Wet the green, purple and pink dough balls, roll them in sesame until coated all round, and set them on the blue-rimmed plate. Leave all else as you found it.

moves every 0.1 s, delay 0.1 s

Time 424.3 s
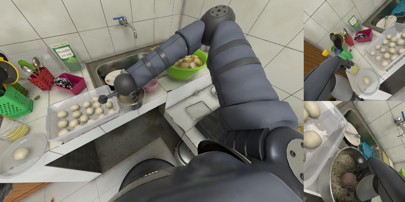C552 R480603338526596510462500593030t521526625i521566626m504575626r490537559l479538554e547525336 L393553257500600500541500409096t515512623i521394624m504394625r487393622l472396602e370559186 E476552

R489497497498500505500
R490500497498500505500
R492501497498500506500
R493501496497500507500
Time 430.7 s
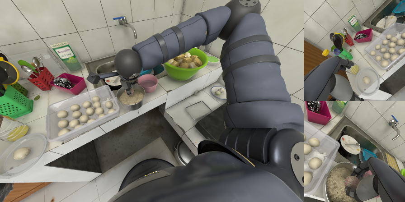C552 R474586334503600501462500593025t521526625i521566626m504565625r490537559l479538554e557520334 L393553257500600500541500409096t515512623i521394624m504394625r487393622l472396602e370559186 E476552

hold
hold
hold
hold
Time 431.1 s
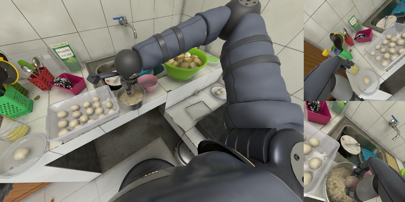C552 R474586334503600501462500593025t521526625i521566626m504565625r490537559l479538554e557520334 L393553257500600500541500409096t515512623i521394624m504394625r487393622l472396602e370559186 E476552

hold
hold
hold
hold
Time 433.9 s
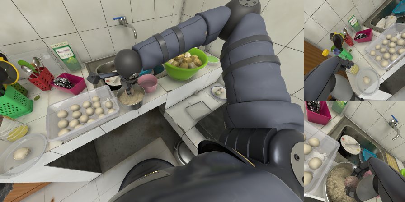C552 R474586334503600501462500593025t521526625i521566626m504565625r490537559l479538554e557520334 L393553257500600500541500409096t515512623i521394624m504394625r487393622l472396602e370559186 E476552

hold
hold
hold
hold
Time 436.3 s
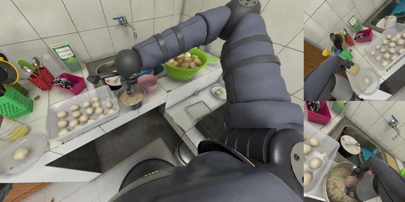C552 R474586334503600501462500593025t521526625i521566626m504565625r490537559l479538554e557520334 L393553257500600500541500409096t515512623i521394624m504394625r487393622l472396602e370559186 E476552

hold
hold
hold
hold
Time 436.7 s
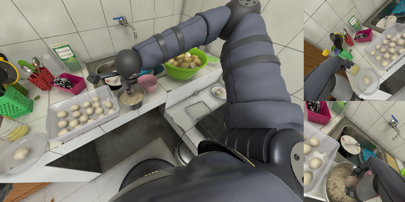C552 R474586334503600501462500593025t521526625i521566626m504565625r490537559l479538554e557520334 L393553257500600500541500409096t515512623i521394624m504394625r487393622l472396602e370559186 E476552

hold
hold
hold
hold
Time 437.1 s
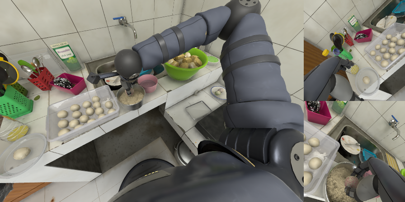C552 R474586334503600501462500593025t521526625i521566626m504565625r490537559l479538554e557520334 L393553257500600500541500409096t515512623i521394624m504394625r487393622l472396602e370559186 E476552

hold
hold
hold
hold
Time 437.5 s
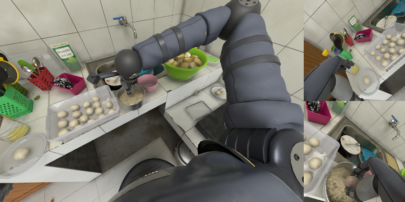C552 R474586334503600501462500593025t521526625i521566626m504565625r490537559l479538554e557520334 L393553257500600500541500409096t515512623i521394624m504394625r487393622l472396602e370559186 E476552

hold
hold
hold
hold
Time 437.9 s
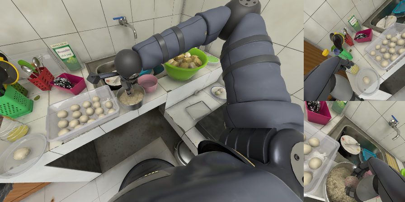C552 R474586334503600501462500593025t521526625i521566626m504565625r490537559l479538554e557520334 L393553257500600500541500409096t515512623i521394624m504394625r487393622l472396602e370559186 E476552

hold
hold
hold
hold
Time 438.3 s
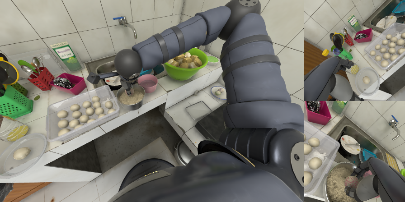C552 R474586334503600501462500593025t521526625i521566626m504565625r490537559l479538554e557520334 L393553257500600500541500409096t515512623i521394624m504394625r487393622l472396602e370559186 E476552

hold
hold
hold
hold
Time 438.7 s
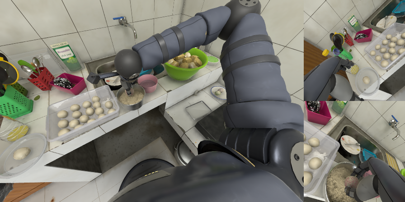C552 R474586334503600501462500593025t521526625i521566626m504565625r490537559l479538554e557520334 L393553257500600500541500409096t515512623i521394624m504394625r487393622l472396602e370559186 E476552

hold
hold
hold
hold
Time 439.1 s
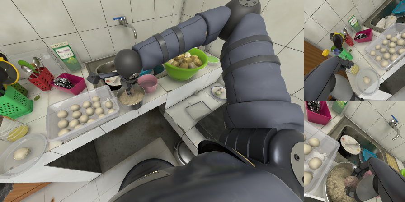C552 R474586334503600501462500593025t521526625i521566626m504565625r490537559l479538554e557520334 L393553257500600500541500409096t515512623i521394624m504394625r487393622l472396602e370559186 E476552

hold
hold
hold
hold
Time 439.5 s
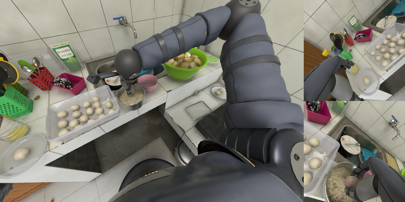C552 R474586334503600501462500593025t521526625i521566626m504565625r490537559l479538554e557520334 L393553257500600500541500409096t515512623i521394624m504394625r487393622l472396602e370559186 E476552

hold
hold
hold
hold
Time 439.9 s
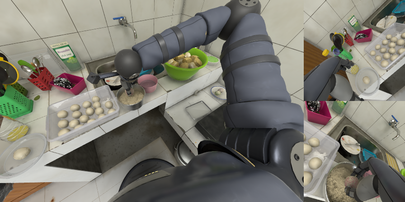C552 R474586334503600501462500593025t521526625i521566626m504565625r490537559l479538554e557520334 L393553257500600500541500409096t515512623i521394624m504394625r487393622l472396602e370559186 E476552

hold
hold
hold
hold
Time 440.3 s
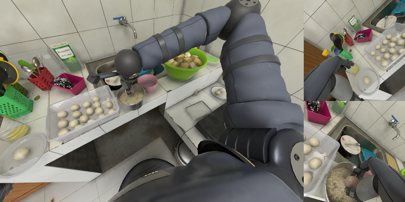C552 R474586334503600501462500593025t521526625i521566626m504565625r490537559l479538554e557520334 L393553257500600500541500409096t515512623i521394624m504394625r487393622l472396602e370559186 E476552

hold
hold
hold
hold
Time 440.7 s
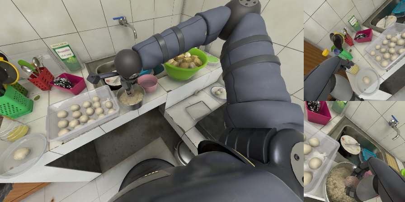C552 R474586334503600501462500593025t521526625i521566626m504565625r490537559l479538554e557520334 L393553257500600500541500409096t515512623i521394624m504394625r487393622l472396602e370559186 E476552

hold
hold
hold
hold
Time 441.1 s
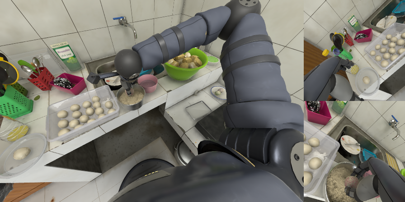C552 R474586334503600501462500593025t521526625i521566626m504565625r490537559l479538554e557520334 L393553257500600500541500409096t515512623i521394624m504394625r487393622l472396602e370559186 E476552

hold
hold
hold
hold
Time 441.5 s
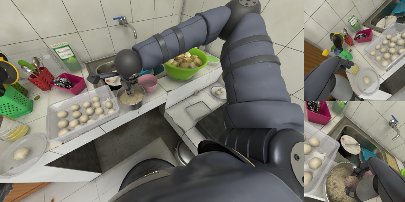C552 R474586334503600501462500593025t521526625i521566626m504565625r490537559l479538554e557520334 L393553257500600500541500409096t515512623i521394624m504394625r487393622l472396602e370559186 E476552

hold
hold
hold
hold
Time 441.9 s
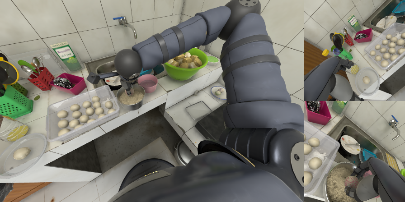C552 R474586334503600501462500593025t521526625i521566626m504565625r490537559l479538554e557520334 L393553257500600500541500409096t515512623i521394624m504394625r487393622l472396602e370559186 E476552

hold
hold
hold
hold
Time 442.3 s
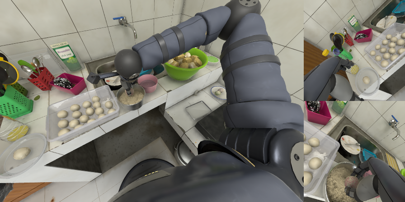C552 R474586334503600501462500593025t521526625i521566626m504565625r490537559l479538554e557520334 L393553257500600500541500409096t515512623i521394624m504394625r487393622l472396602e370559186 E476552

hold
hold
hold
hold
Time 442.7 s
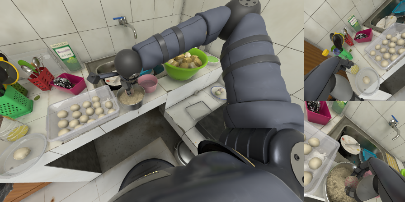C552 R474586334503600501462500593025t521526625i521566626m504565625r490537559l479538554e557520334 L393553257500600500541500409096t515512623i521394624m504394625r487393622l472396602e370559186 E476552

hold
hold
hold
hold
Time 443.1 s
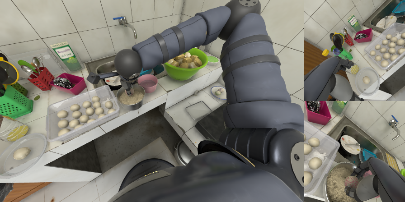C552 R474586334503600501462500593025t521526625i521566626m504565625r490537559l479538554e557520334 L393553257500600500541500409096t515512623i521394624m504394625r487393622l472396602e370559186 E476552

hold
hold
hold
hold
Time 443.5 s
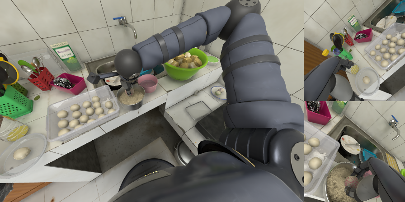C552 R474586334503600501462500593025t521526625i521566626m504565625r490537559l479538554e557520334 L393553257500600500541500409096t515512623i521394624m504394625r487393622l472396602e370559186 E476552

hold
hold
hold
hold
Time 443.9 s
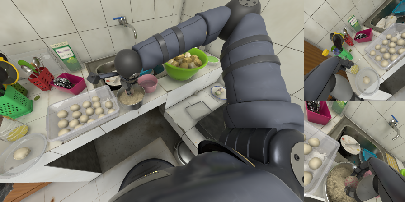C552 R474586334503600501462500593025t521526625i521566626m504565625r490537559l479538554e557520334 L393553257500600500541500409096t515512623i521394624m504394625r487393622l472396602e370559186 E476552

hold
hold
hold
hold
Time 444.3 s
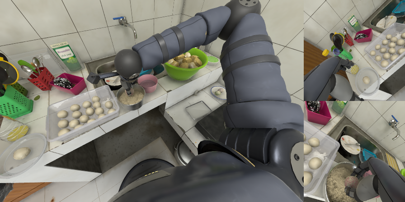C552 R474586334503600501462500593025t521526625i521566626m504565625r490537559l479538554e557520334 L393553257500600500541500409096t515512623i521394624m504394625r487393622l472396602e370559186 E476552

hold
R509492504500502500500
R519485510501504499500
R532486515502507497500
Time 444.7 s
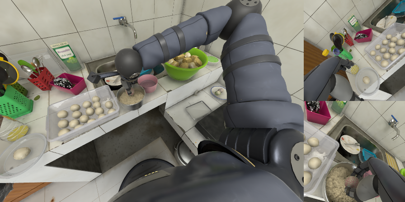C552 R476585334503600502464500593025t521526625i521566626m504565625r490537559l479538554e559519334 L393553257500600500541500409096t515512623i521394624m504394625r487393622l472396602e370559186 E476552

R542492518502509496500
R548499518502511496500e537501491
R550506516502511496500e537505490
R550511513502511496500e537509490
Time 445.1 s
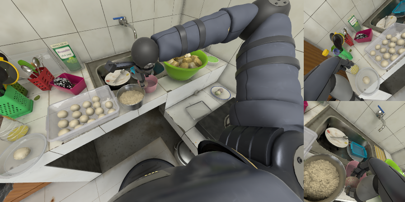C552 R493581342509600504476499597025t521526625i521566626m504565625r490537559l479538554e574519331 L393553257500600500541500409096t515512623i521394624m504394625r487393622l472396602e370559186 E476552

R549516510501511497500
R548520507501511497500
R547523505500510497500
R546526504500509497500
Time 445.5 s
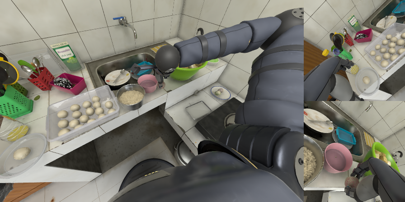C552 R515588346514599504493497600025t521526625i521566626m504565625r490537559l479538554e590526326 L393553257500600500541500409096t515512623i521394624m504394625r487393622l472396602e370559186 E476552

R546528502500509497500e532521483
R545529501500509498500e531521480
R544529502500508499500e532529476
R545529502500508499500e534534471
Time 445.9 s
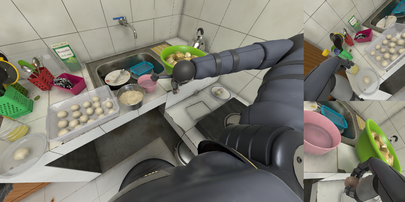C552 R536600348517598501506498600025t521526625i521566626m504565625r490537559l479538554e605536318 L393553257500600500541500409096t515512623i521394624m504394625r487393622l472396602e370559186 E476552

R545529502500508499500e532532468
R545528504501507500500
R546527506501507500500
R546525507501507500500
